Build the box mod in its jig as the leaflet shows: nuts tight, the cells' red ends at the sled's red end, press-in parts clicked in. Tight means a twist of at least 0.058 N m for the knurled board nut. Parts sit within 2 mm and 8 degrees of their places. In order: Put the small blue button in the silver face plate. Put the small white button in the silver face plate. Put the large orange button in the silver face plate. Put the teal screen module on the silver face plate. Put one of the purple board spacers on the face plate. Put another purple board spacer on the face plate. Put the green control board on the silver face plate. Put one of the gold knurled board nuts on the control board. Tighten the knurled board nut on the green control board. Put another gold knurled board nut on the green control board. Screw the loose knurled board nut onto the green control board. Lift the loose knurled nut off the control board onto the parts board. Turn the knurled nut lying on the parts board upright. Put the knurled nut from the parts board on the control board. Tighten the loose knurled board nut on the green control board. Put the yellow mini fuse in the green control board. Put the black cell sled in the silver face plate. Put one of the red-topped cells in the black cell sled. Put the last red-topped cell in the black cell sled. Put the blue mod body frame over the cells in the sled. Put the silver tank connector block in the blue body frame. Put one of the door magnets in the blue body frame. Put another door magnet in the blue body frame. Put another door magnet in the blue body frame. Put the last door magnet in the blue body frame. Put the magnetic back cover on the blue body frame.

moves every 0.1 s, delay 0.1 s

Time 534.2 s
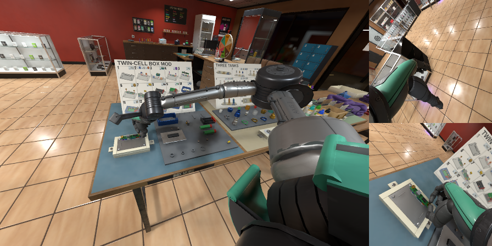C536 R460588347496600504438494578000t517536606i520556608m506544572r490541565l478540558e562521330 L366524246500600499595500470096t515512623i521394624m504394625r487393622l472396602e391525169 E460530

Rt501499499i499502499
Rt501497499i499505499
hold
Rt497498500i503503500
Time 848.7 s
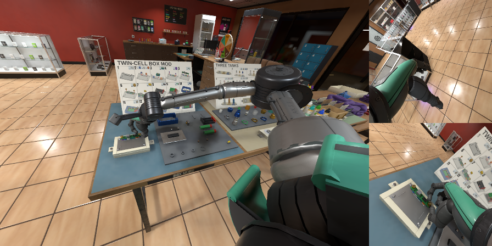C536 R460588347496600503438495578000t508535606i528556608m507544572r491541565l479540558e561521330 L365524246500600499595500470096t515512623i521394624m504394625r487393622l472396602e391525169 E460530

Rt504507499i495493498
Rt505505499
hold
Ri498497498
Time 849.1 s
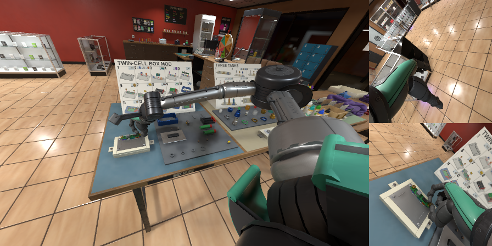C536 R460588347496600504438494578000t511538606i525554608m507544572r491541565l479540558e561521330 L366524246500600499595500470096t515512623i521394624m504394625r487393622l472396602e391525169 E460530

Rt504503498i497497497
Rt505503498
Rt506503498i497497498
Ri497496498
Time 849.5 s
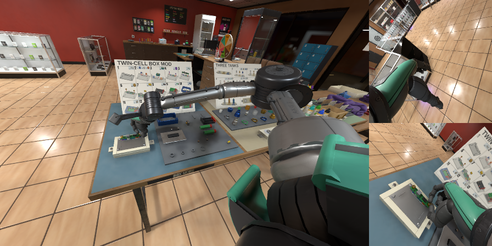C536 R460588347496600504438494578000t513537606i522555608m507544572r491541565l479540558e561521330 L365524246500600499595500470096t515512623i521394624m504394625r487393622l472396602e391525169 E460530

Rt506504498
Ri499496498
Rt502499500i499500500
Rt501498499i499503499
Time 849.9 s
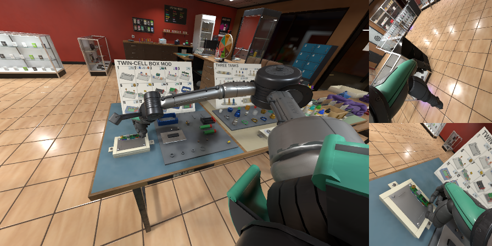C536 R460588347496600503438494578000t518536606i519556608m507544572r491541565l479540558e561521330 L366524246500600499595500470096t515512623i521394624m504394625r487393622l472396602e391525169 E460530

Rt501497499i499505499
Rt499498500i501504500
Rt495499500i504502500
Rt492501500i508498500
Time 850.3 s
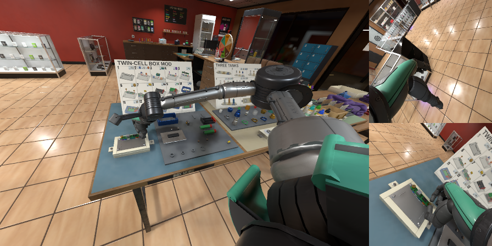C536 R460588347496600503438495578004t517534605i520560607m507544572r491541565l479540558e561521330 L366524246500600499595500470096t515512623i521394624m504394625r487393622l472396602e391525169 E460530

Rt491502500i508497500
Rt494502500i504496500
Rt500504500i500495500
Rt504506499i497493498
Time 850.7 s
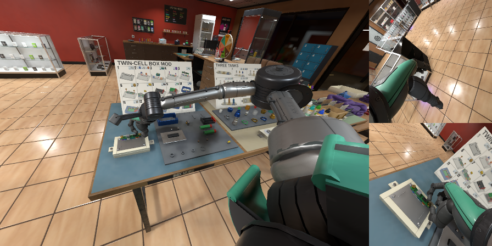C536 R460588347496600503438495578000t508536605i527557607m507544572r491541565l479540558e561521330 L366524246500600499595500470096t515512623i521394624m504394625r487393622l472396602e391525169 E460530

Rt505506499i496493498
Ri497496499
Rt504503499
Rt505503498i497497497
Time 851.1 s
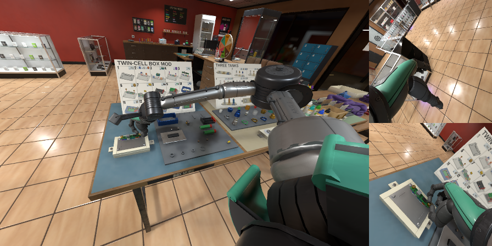C536 R460588347495600504438494578000t511538606i525554608m507544572r491541565l479540558e561521330 L366524246500600499595500470096t515512623i521394624m504394625r487393622l472396602e391525169 E460530

Rt505503498i496497497
Rt505503497
Rt505504498i497496498
Rt505504498i498496498
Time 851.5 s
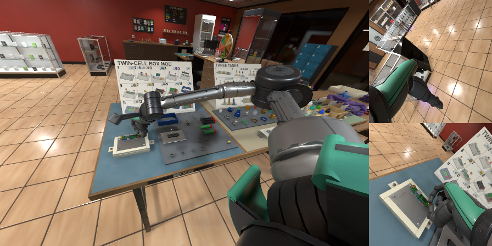C536 R460588347496600503438494578000t514536606i521555608m507544572r491541565l479540558e561521330 L365524246500600499595500470096t515512623i521394624m504394625r487393622l472396602e391525169 E460530

Rt505504498
hold
Rt502499500i499502500
Rt502498499i499505500
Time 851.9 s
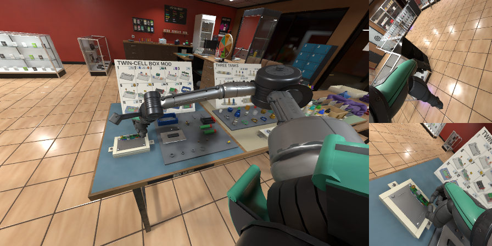C536 R460588347495600503438494578000t517536606i519556608m507544572r491541565l479540558e561521330 L366524246500600499595500470096t515512623i521394624m504394625r487393622l472396602e391525169 E460530

Rt501497499i500505500
Rt497498500i503503500
Rt493500500i507500500
Rt490501501i508497500
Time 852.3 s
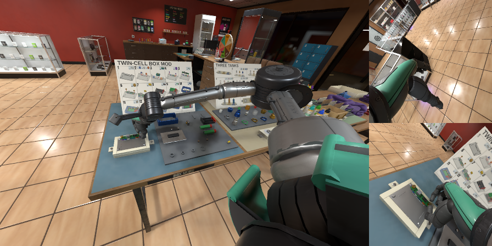C536 R460588347496600503438495578004t515534605i522560608m507544572r491541565l479540558e561521330 L366524246500600499595500470096t515512623i521394624m504394625r487393622l472396602e391525169 E460530

Rt493502500i506496500
Rt498503500i502495499
Rt503506499i498494499
Rt505507499i496493498
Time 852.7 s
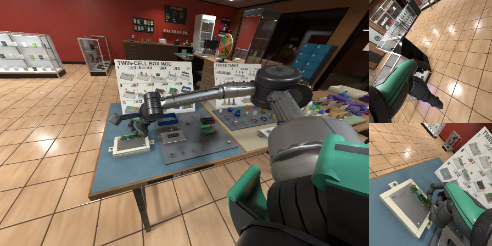C536 R460588347496600503438495578000t510537606i527554607m507544572r491541565l479540558e561521330 L365524246500600499595500470096t515512623i521394624m504394625r487393622l472396602e391525169 E460530

Rt504505499
Rt504503499i497497498
Ri496497498
Rt505503498
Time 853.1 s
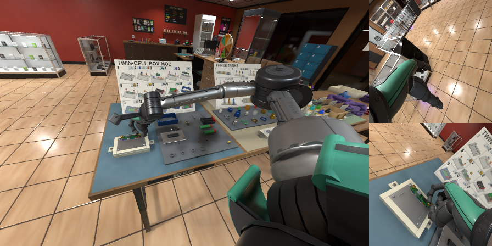C536 R460588347496600504438494578000t511538606i524554608m507544572r491541565l479540558e561521330 L365524246500600499595500470096t515512623i521394624m504394625r487393622l472396602e391525169 E460530

Rt506503498i497497498
Ri497497497
Rt505504497
Rt504504497
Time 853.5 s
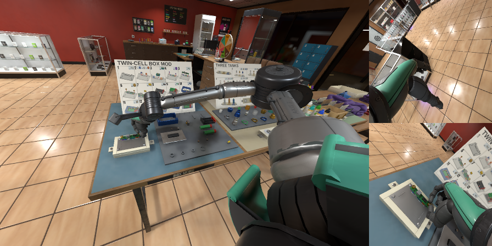C536 R460588347496600503438495578000t516536606i520556608m507544572r491541565l479540558e561521330 L366524246500600499595500470096t515512623i521394624m504394625r487393622l472396602e391525169 E460530

Rt504504498
Rt502499500i499501500
Rt502498500i499504500
Rt501497500i499505500
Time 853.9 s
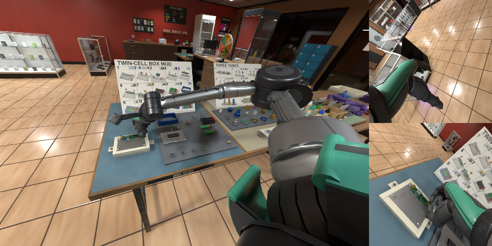C536 R460588347496600503438495578000t518536606i519556607m507544572r491541565l479540558e561521330 L366524246500600499595500470096t515512623i521394624m504394625r487393622l472396602e391525169 E460530

Rt498497500i501504500
Rt494499500i505500500
Rt491501500i508497500
Rt491502500i507496500
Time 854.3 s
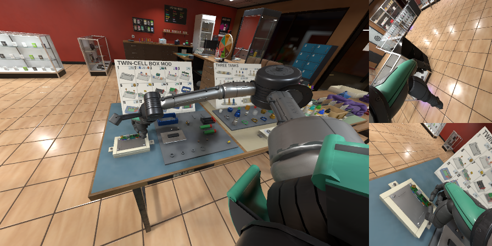C536 R460588347496600503438495578004t515534606i522560608m507544572r491541565l479540558e561521330 L366524246500600499595500470096t515512623i521394624m504394625r487393622l472396602e391525169 E460530

Rt495503500i503496500
Rt501505499i499495499
Rt504506499i496494498
Rt505505499i496494498
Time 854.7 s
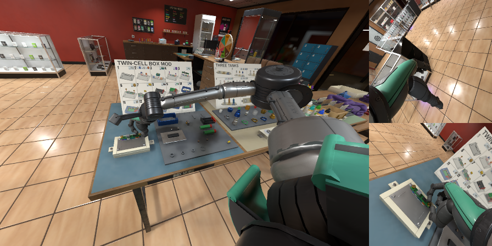C536 R460588347496600503438495578000t509538605i526554607m507544572r491541565l479540558e561521330 L366524246500600499595500470096t515512623i521394624m504394625r487393622l472396602e391525169 E460530

Ri497496499
Rt504503499i498496498
Rt505503498i498497498
Rt505503498i497497498
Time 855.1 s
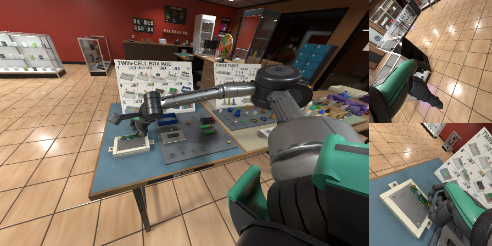C536 R460588347496600504438494578000t512537606i524554608m507544572r491541565l479540558e561521330 L365524246500600499595500470096t515512623i521394624m504394625r487393622l472396602e391525169 E460530

Rt506503497i497497497
Ri497496498
Rt505504498i498496498
Rt505504498
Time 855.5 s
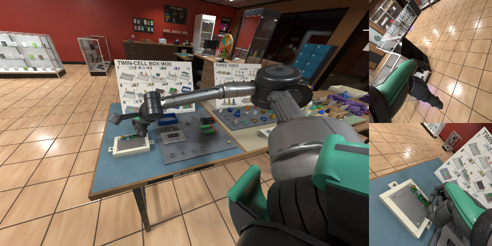C536 R460588347496600503438494578000t515536606i520555608m507544572r491541565l479540558e561521330 L366524246500600499595500470096t515512623i521394624m504394625r487393622l472396602e391525169 E460530

Rt503500500i499500500
Rt502499500i499503500
Rt501498500i499505500
Rt500497500i501505500
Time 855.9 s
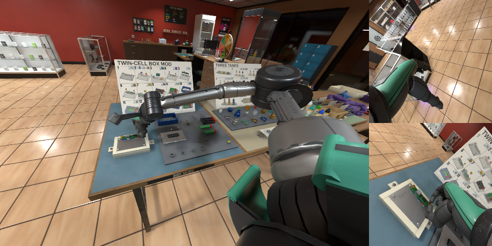C536 R460588347496600503438495578001t518535606i518558608m507544572r491541565l479540558e561521330 L365524246500600499595500470096t515512623i521394624m504394625r487393622l472396602e391525169 E460530

Rt496498500i504502500
Rt492500500i507499500
Rt490502500i508496500
Rt493503500i505496500
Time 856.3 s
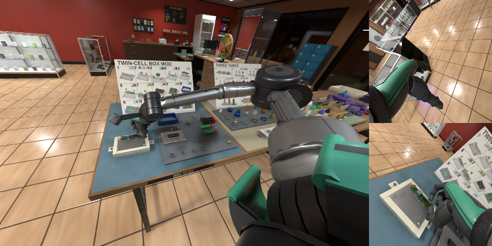C536 R460588347496600503438495578003t511534606i525559608m507544572r491541565l479540558e561521330 L366524246500600499595500470096t515512623i521394624m504394625r487393622l472396602e391525169 E460530

Rt499504499i501495499
Rt504506499i497494498
Rt505506499i496493498
Rt504504500i496496499
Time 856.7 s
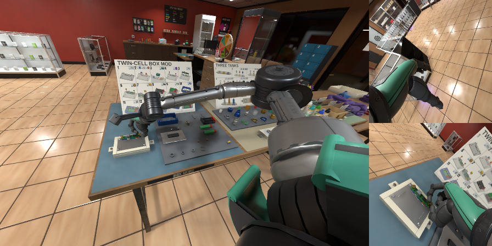C536 R460588347496600504438494578000t510538606i526553607m507544572r491541565l479540558e561521330 L366524246500600499595500470096t515512623i521394624m504394625r487393622l472396602e391525169 E460530

Rt504503499
Rt505503498
Ri498497497
Rt506503497i497497497
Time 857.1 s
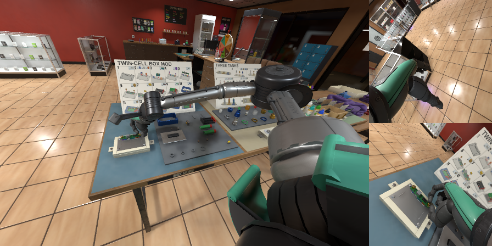C536 R460588347495600504438494578000t511537606i523554608m507544572r491541565l479540558e561521330 L365524246500600499595500470096t515512623i521394624m504394625r487393622l472396602e391525169 E460530

Rt506504497
Rt505504498i497496498
Rt505504498
hold
